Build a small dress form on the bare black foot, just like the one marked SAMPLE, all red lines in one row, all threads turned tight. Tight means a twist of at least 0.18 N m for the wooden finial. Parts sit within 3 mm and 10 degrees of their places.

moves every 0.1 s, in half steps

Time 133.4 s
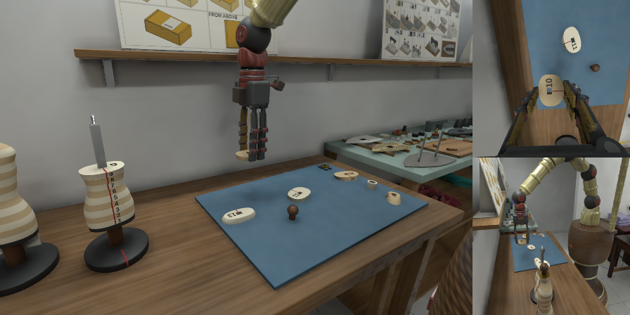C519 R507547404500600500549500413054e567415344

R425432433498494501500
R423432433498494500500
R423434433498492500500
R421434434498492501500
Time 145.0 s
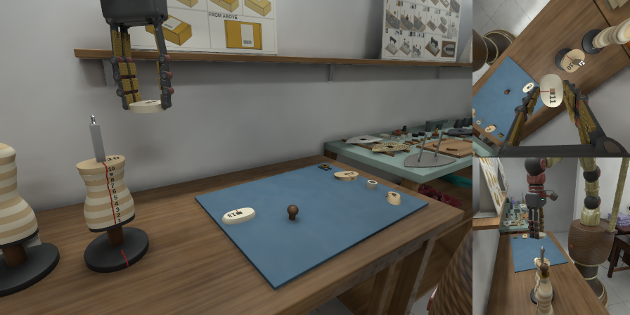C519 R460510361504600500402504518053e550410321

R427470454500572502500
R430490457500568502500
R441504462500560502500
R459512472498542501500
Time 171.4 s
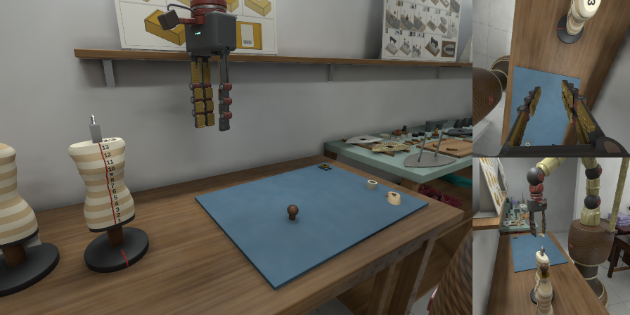C519 R492522370503600497429504570048e568403323

R621540534500490498500
R619540534500492498500
R619540534500492498500
R621540536500492498500
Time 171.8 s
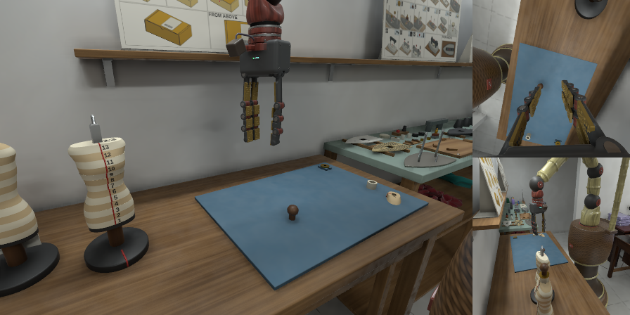C519 R515530377503600497425505566048e579400324

R621540534500492498500
R621538534502492499500
R621540534502492499500
R621540534502492499500
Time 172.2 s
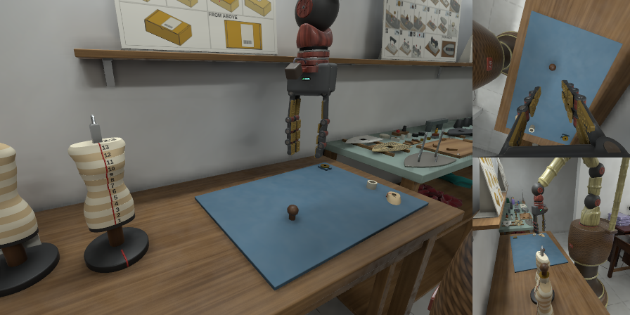C519 R544541385503600497421504561048e588400326

R619542536500492498500
R619542536500490498500
R621542534502490499500
R621540534502492499500
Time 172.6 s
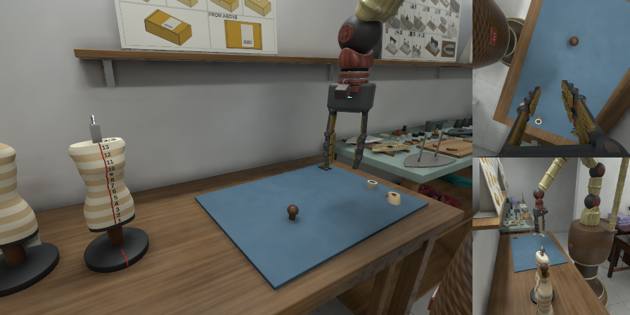C519 R570551392503600497417504555048e596401331

R621542534500492498500
R621542536503492497500
R621544536503492497500
R617542534503492497500
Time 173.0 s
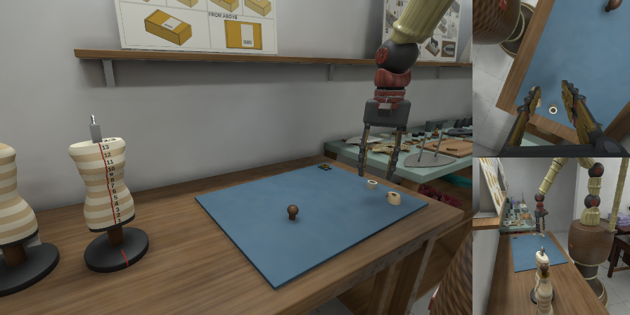C519 R595560399503600497413504550048e604405340

R604538530501492496500
R587536524501494496500
R559530518502496499500
R534520512502498499500
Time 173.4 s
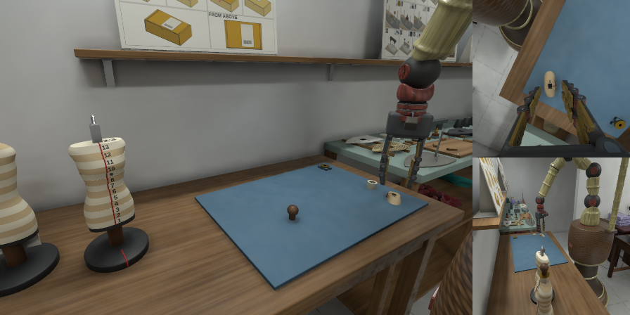C519 R612568403502600497412503547048e612410348

R515508506
R504500501
hold
hold
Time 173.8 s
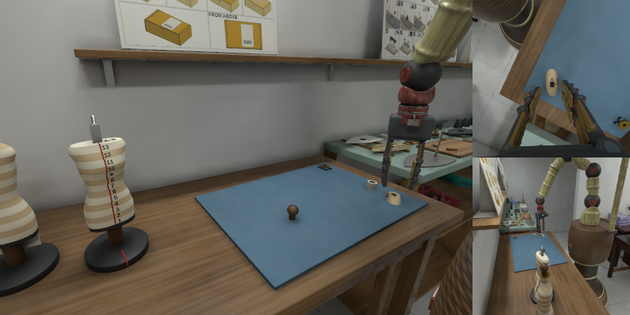C519 R613569404503600498412504546048e612411349

hold
hold
R497498497
hold
R497498497
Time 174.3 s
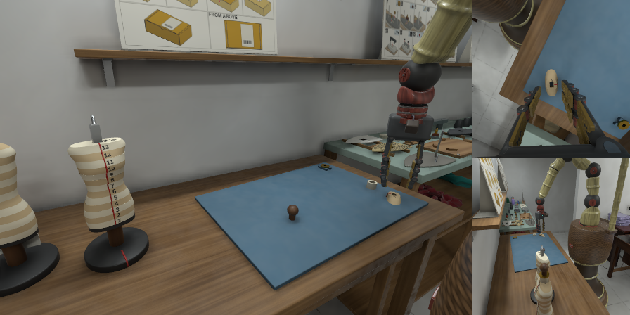C519 R612569404504600498411504546048e612411349

hold
hold
hold
R501510496
R499526494
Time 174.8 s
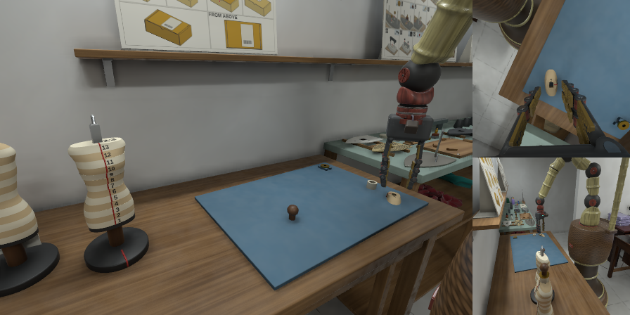C519 R612570404504600498411504546048e612412350

R499532494
R499528498500498500482
R500520498
R501516496
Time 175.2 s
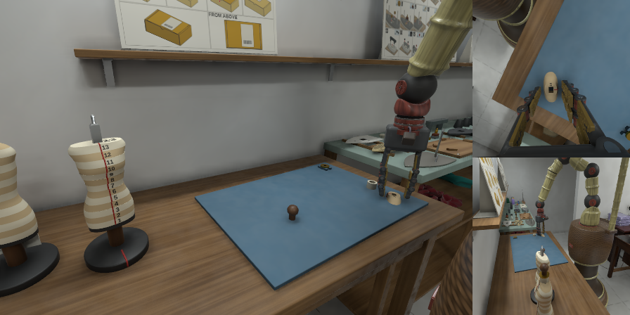C519 R612577403504600497411504546048e612416355

hold
hold
hold
hold
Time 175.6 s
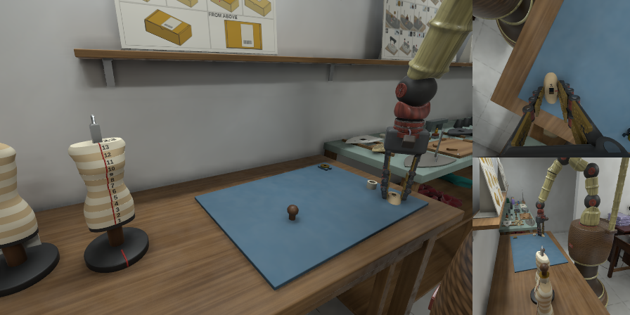C519 R612578403504600498411504546033e612416355

R499498498
hold
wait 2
R497478495500498500500
R487456493500494500500
